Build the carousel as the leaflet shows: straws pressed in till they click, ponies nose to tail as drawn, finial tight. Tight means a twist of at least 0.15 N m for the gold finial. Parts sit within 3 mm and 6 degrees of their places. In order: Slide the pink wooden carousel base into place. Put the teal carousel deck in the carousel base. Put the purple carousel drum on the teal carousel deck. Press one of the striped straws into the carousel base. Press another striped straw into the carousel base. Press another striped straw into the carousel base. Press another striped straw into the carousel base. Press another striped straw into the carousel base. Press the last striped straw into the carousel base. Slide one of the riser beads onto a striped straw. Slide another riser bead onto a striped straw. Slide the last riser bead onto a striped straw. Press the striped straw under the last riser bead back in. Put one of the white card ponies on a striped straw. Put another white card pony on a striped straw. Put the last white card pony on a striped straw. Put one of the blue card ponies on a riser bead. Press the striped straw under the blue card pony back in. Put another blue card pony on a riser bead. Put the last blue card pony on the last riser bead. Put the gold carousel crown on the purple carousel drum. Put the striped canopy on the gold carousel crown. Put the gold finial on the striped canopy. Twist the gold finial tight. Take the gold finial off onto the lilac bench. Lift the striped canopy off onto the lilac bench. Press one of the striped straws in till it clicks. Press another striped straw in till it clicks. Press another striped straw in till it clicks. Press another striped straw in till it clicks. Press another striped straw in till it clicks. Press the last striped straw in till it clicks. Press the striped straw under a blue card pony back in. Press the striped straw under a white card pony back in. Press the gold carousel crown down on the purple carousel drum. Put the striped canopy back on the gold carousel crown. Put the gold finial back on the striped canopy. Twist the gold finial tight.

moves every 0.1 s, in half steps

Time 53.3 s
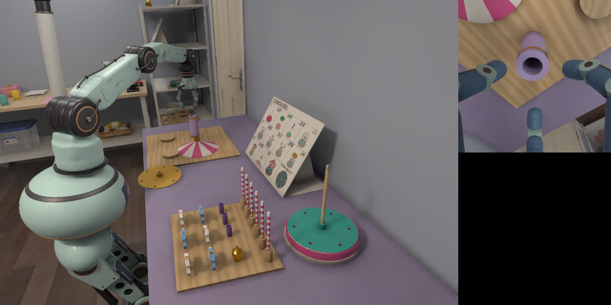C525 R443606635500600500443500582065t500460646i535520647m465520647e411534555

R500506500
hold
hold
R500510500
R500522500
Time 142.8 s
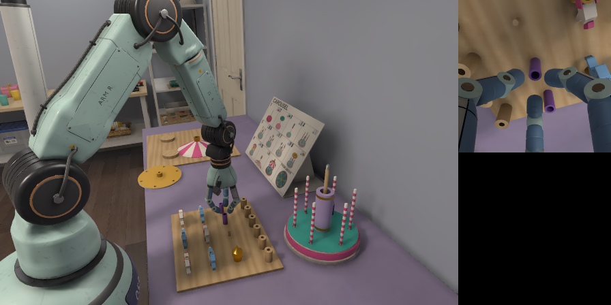C525 R490635442500600500421500561025t500479647i517510647m482510647e462496410

R500528500
R500526500
R500516500
hold
hold
Rt500506500i495497500m505497500
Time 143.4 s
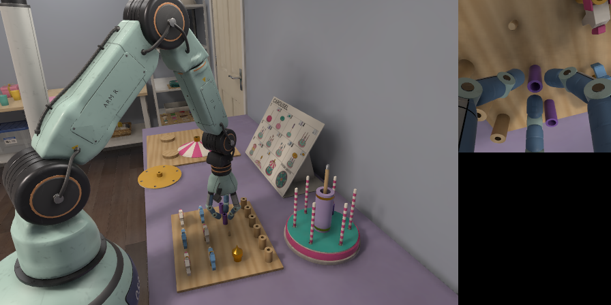C525 R490640442500600500421500561025t500479647i517510647m482510647e465500413

hold
Rt500506500i495497500m505497500
Rt500506499i495497499m505497499
Rt500506500i495497500m505497500
Rt500502499i498499499m502499499
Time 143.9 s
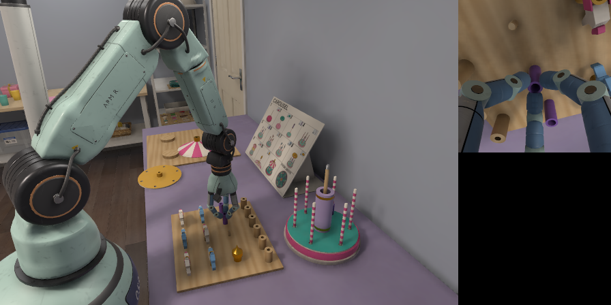C525 R490640442500600500421500561012t500487647i512507647m487508647e465500413

R500498500
R500488500i498499498
R501474502
R506462500
R520456496501500502500
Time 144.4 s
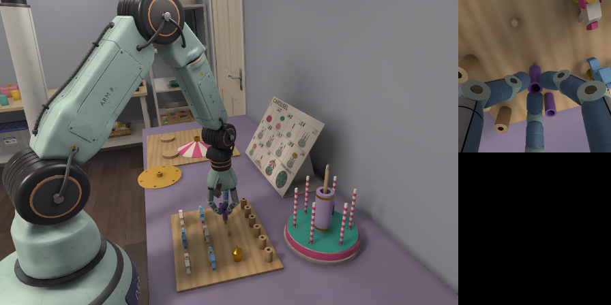C525 R490635442500600500421500561013t500486647i512507647m487508647e462496410

R549458489499500503500
R577462477
R594454466499502503500
R600442455
R601434446500504500500
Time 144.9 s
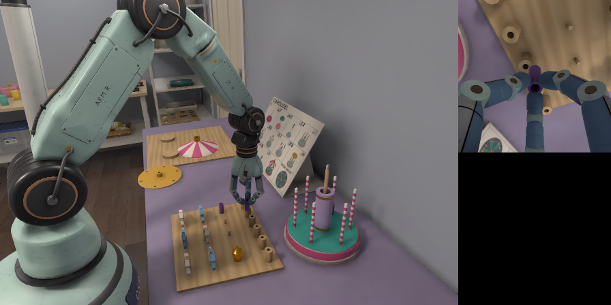C525 R510622435498600500421499562013t500486647i512507647m487508647e466494401

R597430441
R593428443497502499500
R593428443497504499500
R595430442
R595434442500502500500
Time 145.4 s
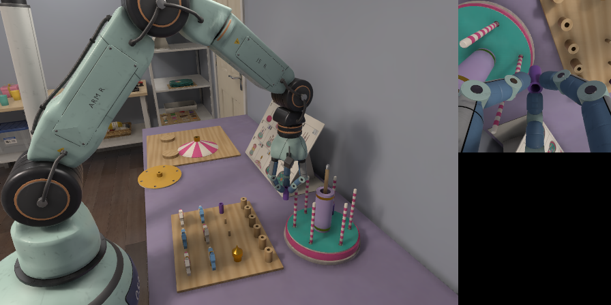C525 R536603419498600499423499564013t500486647i512507647m487508647e470493391

R600444444499502498500
R607458450
R603486462501502497500
R595510472501502497500
R569516483
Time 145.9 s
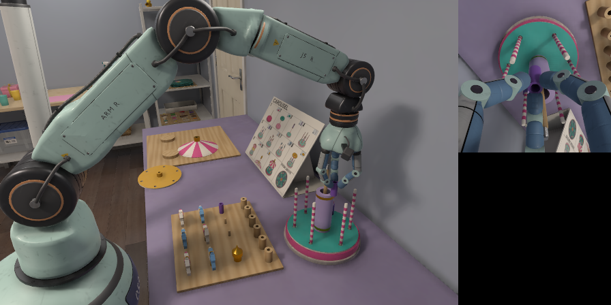C525 R564595407499600500424499565013t500486647i512507647m487508647e484505386

R542512492
R517506495
R504504498
hold
hold
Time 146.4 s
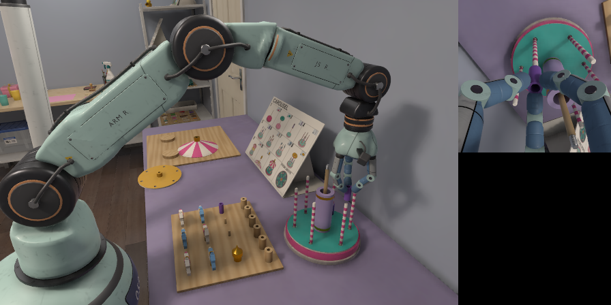C525 R569596406500600500424500565013t500486647i512507647m487508647e488510386

R499502498503500497500
R498506496506500498500
R498508496506500500500
R499510498
R500516500502500499500
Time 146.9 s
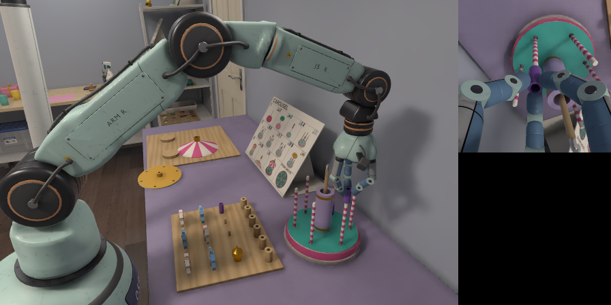C525 R569598405501600503424498565013t500486647i512507647m487508647e488509385

R500522500
R499526498
R499530498
R502532499
R500534500
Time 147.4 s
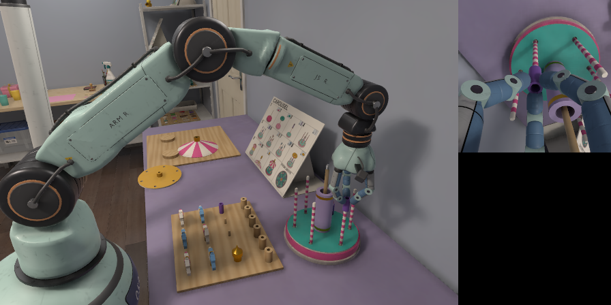C525 R569605405501600504424498565013t500486647i512507647m487508647e489512385

R500536500
R500540500
R500546500
R500552500
R500556500
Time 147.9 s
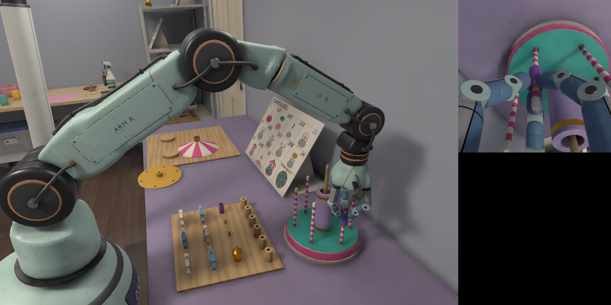C525 R569617405501600504424498565013t500486647i512507647m487508647e492516386

R500556500
R500550500
R500542500
R500532500
R500522500
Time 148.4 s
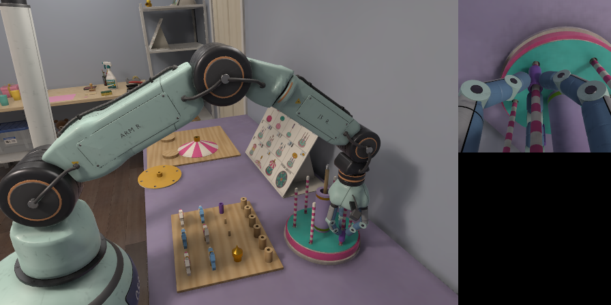C525 R569630405501600504424498565013t500486647i512507647m487508647e496523386

R500510500
hold
hold
hold
Rt500501500i499500500
Rt500499500i499500500m501500500
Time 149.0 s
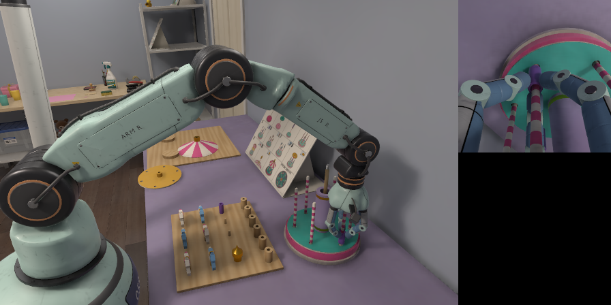C525 R569631405501600504424498565013t500486647i512507647m487508647e496523386

Rt500498500i502501500m498501500
Rt500496500i504502500m496502500
Rt500494500i505503500m495503500
Ri504502500m496502500
Rm498501500
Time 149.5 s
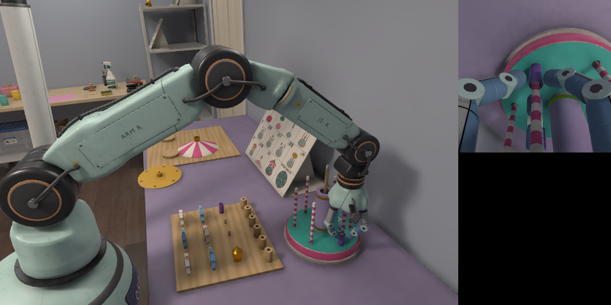C525 R569631405501600504424498565023t500480647i517510647m483510647e496523386

hold
R500494500
R500480500
R500458500t500501500
R500436500
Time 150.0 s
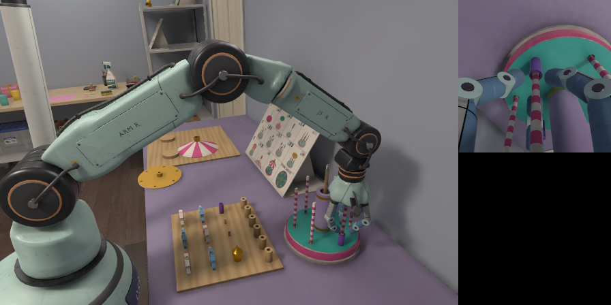C525 R569624405501600504424498565025t500480647i518510647m482510647e495521386

R500420500
R500416500
R497416499
R495426498
R475438497500498500500
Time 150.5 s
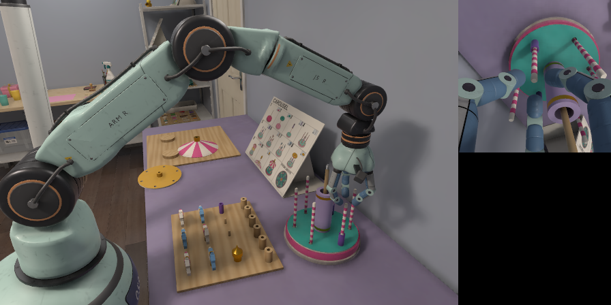C525 R568603405501600504424499565024t500480647i518510647m482510647e489511385

R440454496
R409474509500496500500
R388496528500494500500
R388516548498494501500
R394530563498494501500
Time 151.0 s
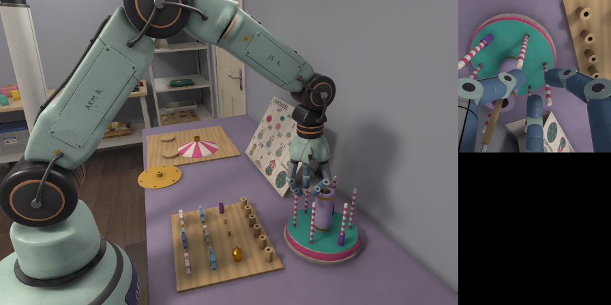C525 R542601412502600503421500562024t500480647i518510647m482510647e472493386

R402540572498494501500
R407544579498494501500
R412548581499494503500
R416550584501494502500
R419554583500494500500
